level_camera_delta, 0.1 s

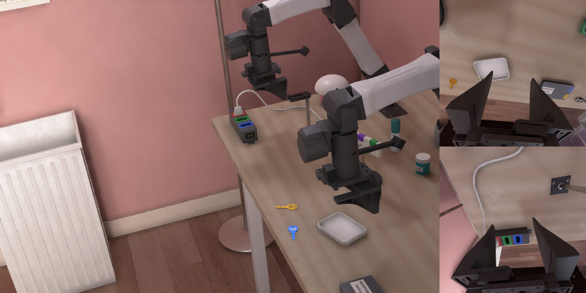R 74 837 1748, 4 100 4, 29 3 -96, 75. L 223 851 1171, 4 100 -1, 24 -2 -97, 75. Camera 964, -6 50 87, 99 13 0

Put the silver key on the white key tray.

L500500500500500500498
